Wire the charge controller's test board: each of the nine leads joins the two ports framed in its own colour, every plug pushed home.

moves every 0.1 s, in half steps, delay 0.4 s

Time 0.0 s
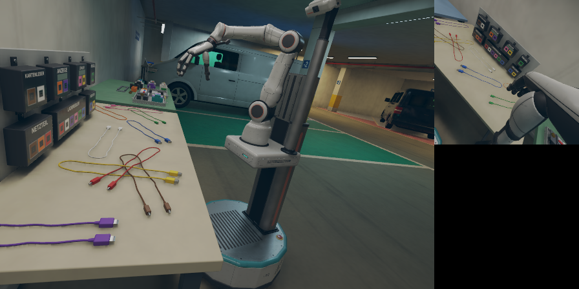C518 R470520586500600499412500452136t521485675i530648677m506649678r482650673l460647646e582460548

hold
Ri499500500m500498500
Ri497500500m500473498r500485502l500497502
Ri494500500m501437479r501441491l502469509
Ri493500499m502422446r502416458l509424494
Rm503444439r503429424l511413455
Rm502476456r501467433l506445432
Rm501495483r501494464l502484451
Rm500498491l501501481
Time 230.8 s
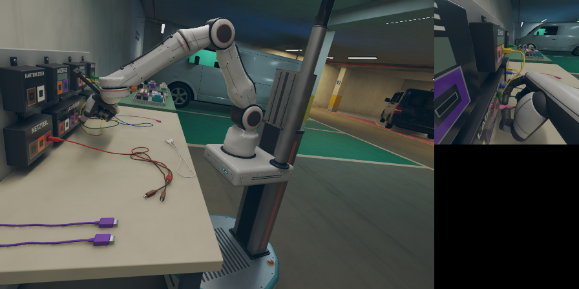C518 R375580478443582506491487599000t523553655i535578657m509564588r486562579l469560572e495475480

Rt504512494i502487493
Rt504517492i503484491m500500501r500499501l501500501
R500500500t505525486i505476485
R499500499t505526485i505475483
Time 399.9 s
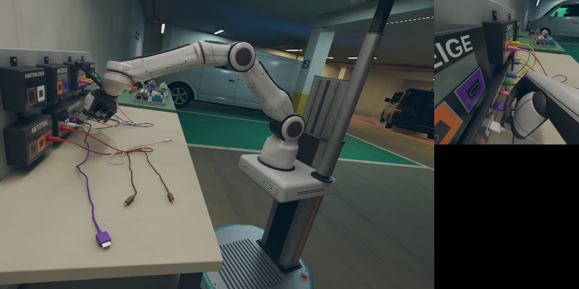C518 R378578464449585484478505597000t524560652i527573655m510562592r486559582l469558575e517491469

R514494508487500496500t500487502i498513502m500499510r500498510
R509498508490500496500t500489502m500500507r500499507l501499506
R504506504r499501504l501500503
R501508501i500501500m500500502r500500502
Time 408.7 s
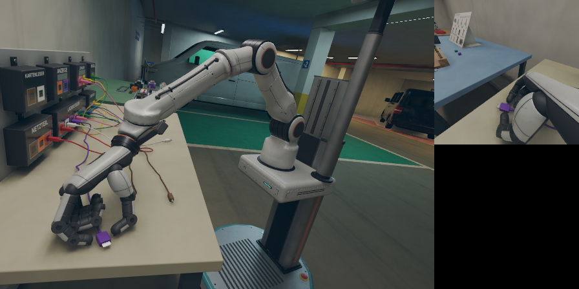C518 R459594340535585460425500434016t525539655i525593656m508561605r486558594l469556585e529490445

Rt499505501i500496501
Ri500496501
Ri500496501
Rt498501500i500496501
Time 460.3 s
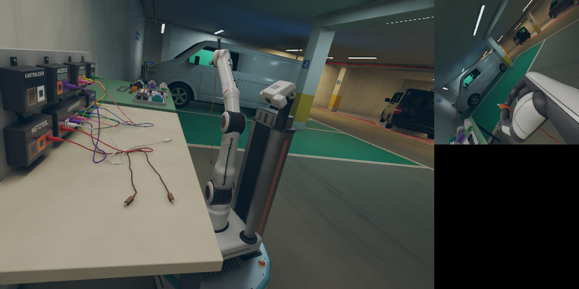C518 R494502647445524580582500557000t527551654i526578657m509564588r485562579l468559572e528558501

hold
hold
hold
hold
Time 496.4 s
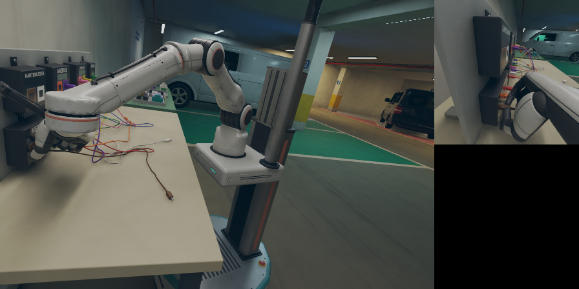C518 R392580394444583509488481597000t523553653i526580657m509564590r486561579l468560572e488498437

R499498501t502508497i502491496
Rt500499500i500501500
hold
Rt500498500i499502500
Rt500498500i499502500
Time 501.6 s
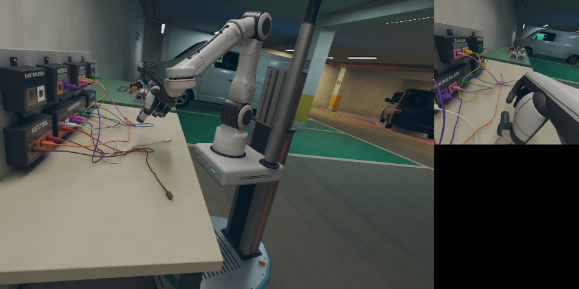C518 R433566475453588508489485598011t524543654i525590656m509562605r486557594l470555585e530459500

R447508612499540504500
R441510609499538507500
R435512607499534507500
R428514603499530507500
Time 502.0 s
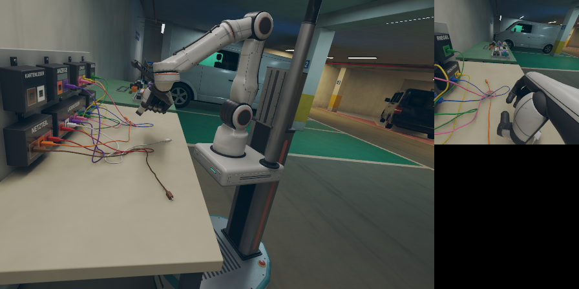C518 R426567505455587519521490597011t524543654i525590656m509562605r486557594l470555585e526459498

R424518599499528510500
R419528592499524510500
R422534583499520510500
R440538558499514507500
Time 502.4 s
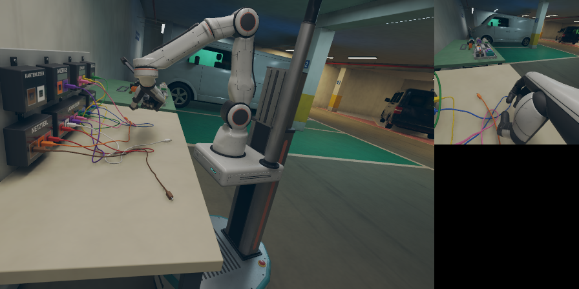C518 R414569526458587526543494590011t524543654i525590656m509562605r486557594l470555585e514460496

R463536534
R482522516501502501500
R492510509
hold
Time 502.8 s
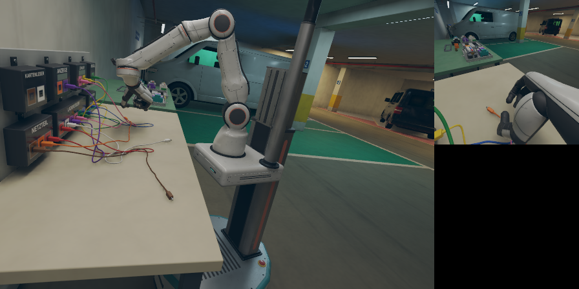C518 R396576548459585532560499580011t524543654i525590656m509562605r486557594l470555585e490467499

hold
hold
hold
hold
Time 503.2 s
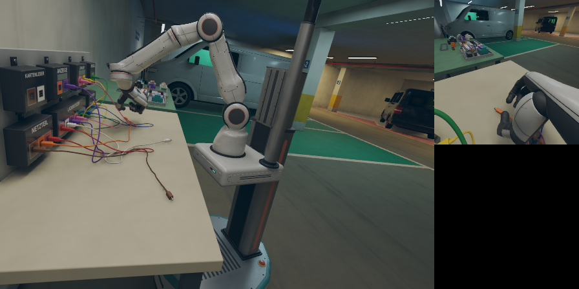C518 R392580551459585533562499578011t524543654i525590656m509562605r486557594l470555585e486469500

hold
hold
R503500497
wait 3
R493526516
R487550532500498500500
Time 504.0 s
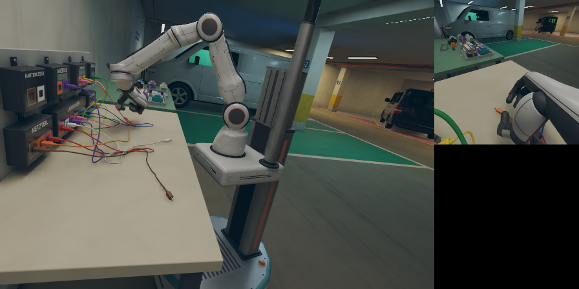C518 R392580551459585533562499579011t524543654i525590656m509562605r486557594l470555585e486469499

R488552530
R492536517
R499526507
R501522501
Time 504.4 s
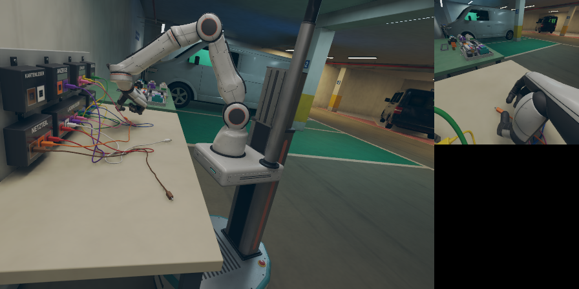C518 R391583552459585533562499579011t524543654i525590656m509562605r486557594l470555585e484470500

R503520500
R501516499
hold
Rt499500501
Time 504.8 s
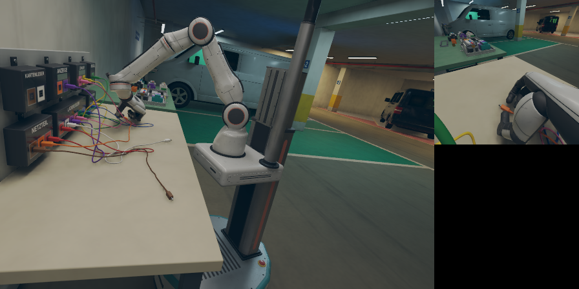C518 R389593556459585533561499579011t524543654i525590656m509562605r486557594l470555585e477475502

Rt499505501i500496501
hold
hold
Ri500496501
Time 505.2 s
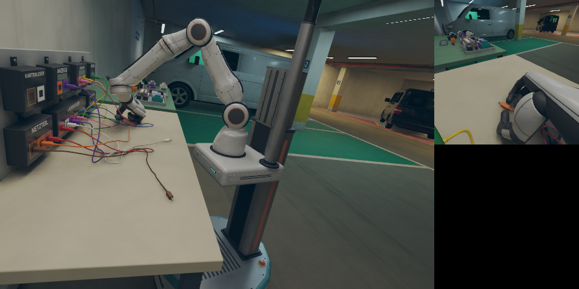C518 R389595556458585533561500579011t525544654i525590656m509562605r486557594l470555585e477475502

Rt499502501i500496501
Ri501496500
Rt499503500i501495500
Rt498503500i500495500
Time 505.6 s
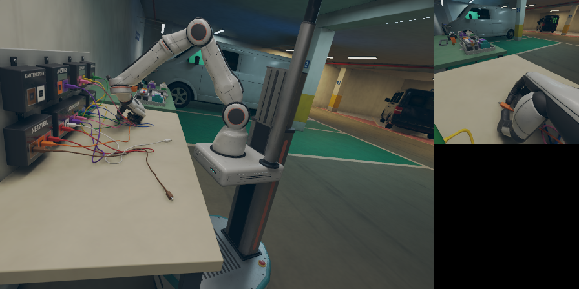C518 R389595556458585533561500579004t526548654i525586656m509562605r486557594l470555585e477475502

R503506503t499501499i500498499
Rt500508496i501493495m500500497r500500497l500501497
Rt501515492i503487491m500499495r500500496l501500496
Rt501517492i503485491r500500496l501501496
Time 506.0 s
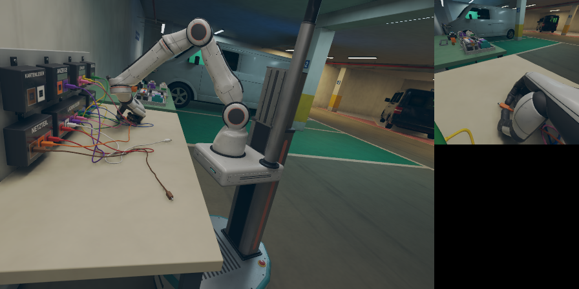C518 R389595556458585533561500579000t526550654i526581657m509562605r486557594l470555585e477475502

Rt501517493i503484492m500500495r500500496l501501496
Rm500500495r500500496l501501496
Rr500501496
Rm500500496r500501496l500501497
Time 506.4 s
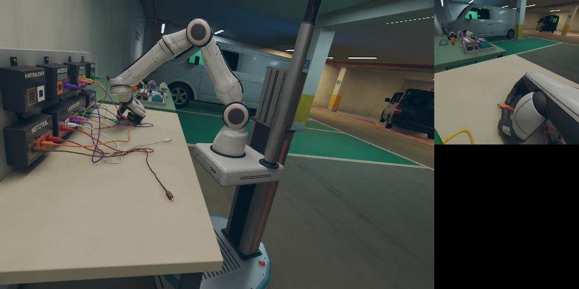C518 R389595556458585533561500579000t526552652i527580655m509561601r486557590l470556581e476475502

Rm500500496r500501496l500501497
R503498500
R503486500m500501496r499501496l500501497
R500472500
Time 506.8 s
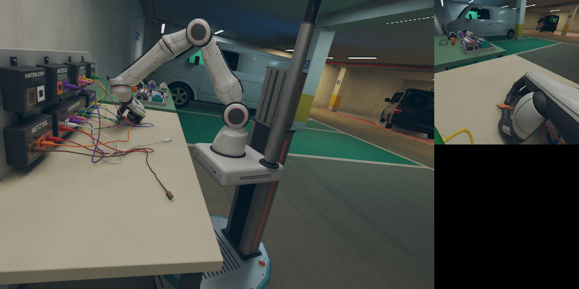C518 R389595556458585533561500579000t526552653i528580656m509561596r486558585l470557577e476475502

R500462500t503511495i501487492m500501497r499501497l500501498
R513446498500500503500t502507498i500491495m500501497r500502498l500501498
R534424499500500506500t502505499i500493496m500502498
R548410490502496507500r500502499
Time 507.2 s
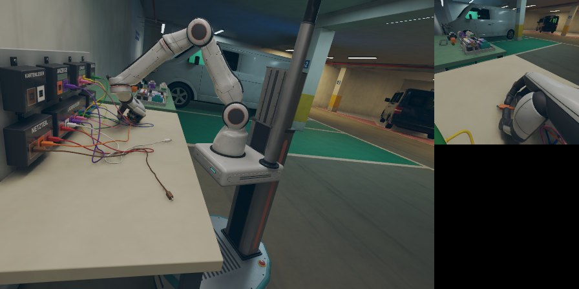C518 R389592556458585533561499579000t524553653i528580656m509562591r486558581l469559573e478474502

R549410477504494507500t502507497i501492495
R544414459506490505500t502509496i502490494m500500501l500500501
R538422442504486504500t502511495i502489493
R533432430503482503500t502513494i502487492
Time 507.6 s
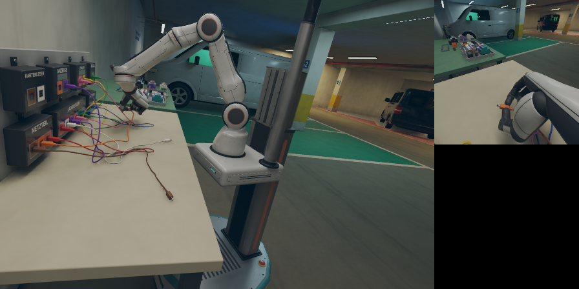C518 R395577555455583532560501580000t525552654i526580656m509564588r486560579l469560571e491467501

R526442420504480501500t502514493i502485491
R520450412504476501500t502516492i503484490l501500500
R514458406503476500500
R510464402504474498500t503518492i504482490
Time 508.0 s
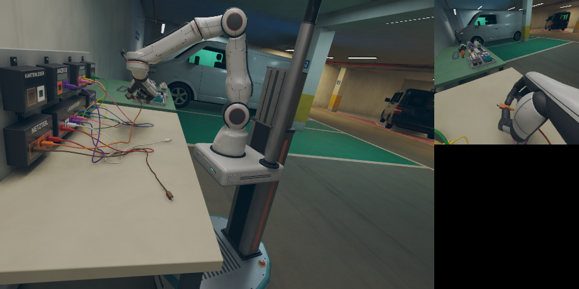C518 R402561545449580531553501585000t525552654i526580656m509564589r486561579l468560572e507461498

R505470401504472498500
R503476401503472497500
R498478400503472497500
R495482397503474497500
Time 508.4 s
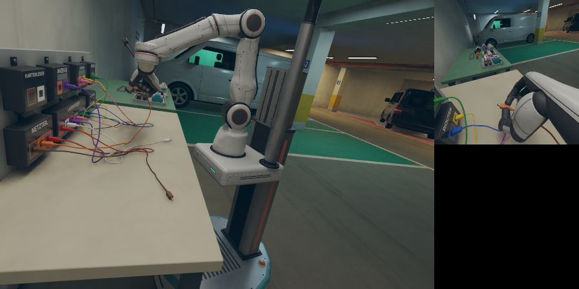C518 R406550525444579524537498593000t525552654i526580656m509564589r486561579l469560572e523459498

R495484397503474497500
R492488394504474496500
R490490397506476497500
R485492396506476497500
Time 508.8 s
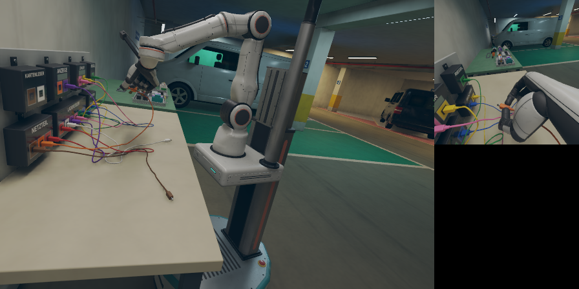C518 R406545503441579515518494598000t525552654i526580656m509564589r486561579l469560572e529459499

R484492394504478496500
R480494396504480496500
R477498396506482497500
R468502396506484497500
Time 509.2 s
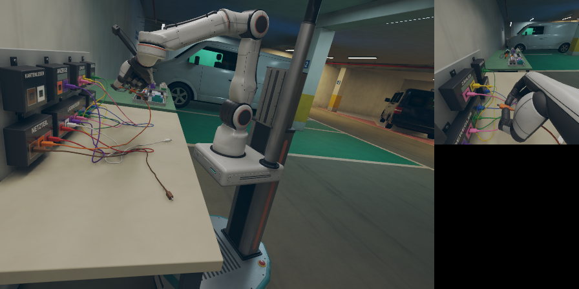C518 R404542480441580509500489599000t525552654i526580656m509564589r486561579l469560572e526459497

R460504402506488497500
R458508422503492497500
R460510452501496499500
R469508474
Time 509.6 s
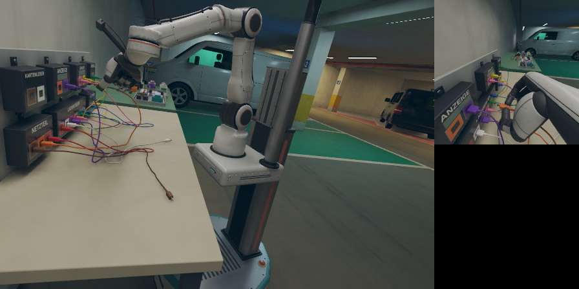C518 R399542455443582505486484598000t525552654i526580656m509564589r486561579l469560572e515460486

R483504489500498500500
R493500496
Rt502513494i503485491m500500499
Rt502509496i502489494m500501498r499501499l500500499
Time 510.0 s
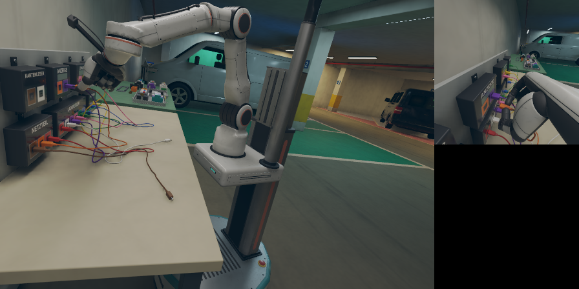C518 R391543443444583506483481597000t525552654i526580656m509564589r486561579l469560572e507464478

Rt502507497i502492495m500501499
hold
Rm500499501l501500501
hold
hold
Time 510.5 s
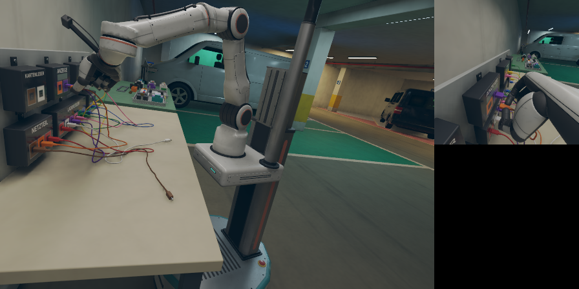C518 R390544442444583506482481597000t525552654i526580656m509564588r486561579l469560572e505465476

hold
hold
R502498504
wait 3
R494500500500498500500
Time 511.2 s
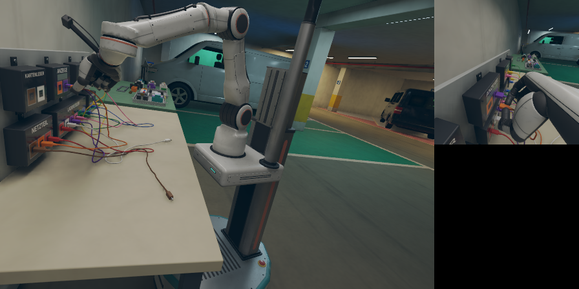C518 R390544442444583506482481597000t526552654i527580656m509564588r485562579l468560572e505465476

R487504499500496500500
R486506498500496500500
R487504499500496500500
R489500498
R490498499
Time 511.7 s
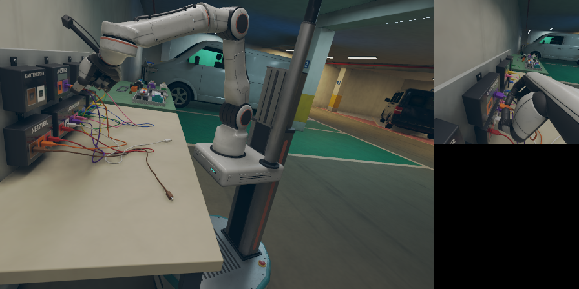C518 R389544442444583505481481596000t526552654i527580656m509564588r485562579l468560572e505465476

R492498500
R493500502499500501500
R493500502
R492498500
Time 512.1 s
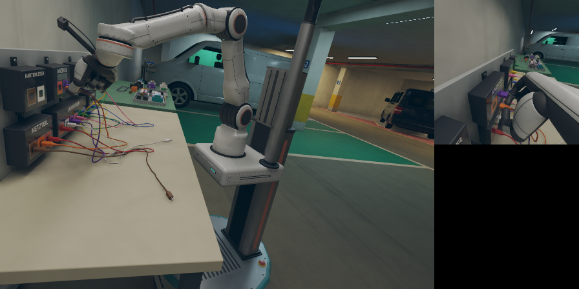C518 R385545441445583504479481596000t526552654i527580656m509564588r485562579l468560572e503466475

Ri501490495m500500501r500500501
Rt502510497i501489494
Rt503512496i502487493
Rt503514495i503485492
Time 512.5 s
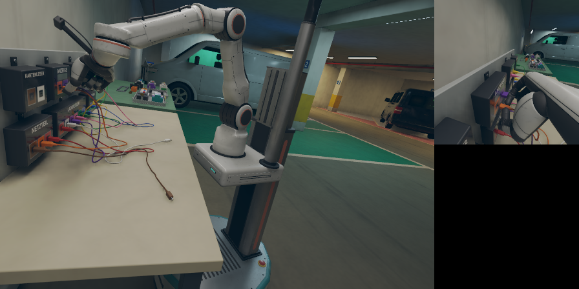C518 R384545440444583504479481596000t526552654i527580656m509564588r485562579l468560572e502466474

Rt503516494i503484491r500500499
Rt504517492i504482489
hold
hold
R496498502t505525487i506475483
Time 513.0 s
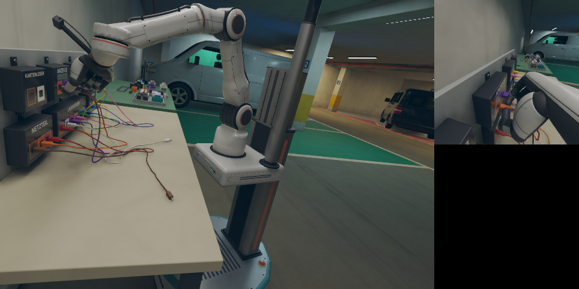C518 R383545440444583504479481596000t525552654i526580656m509564589r485561580l468560572e502466474

R494498500500498500500t506529484i507472480
R490498499500500500500t506530483i507471479
R489498498500502500500
R486500498500502500500
R484500496500502500500
R484500496500504500500
R486500495500504500500
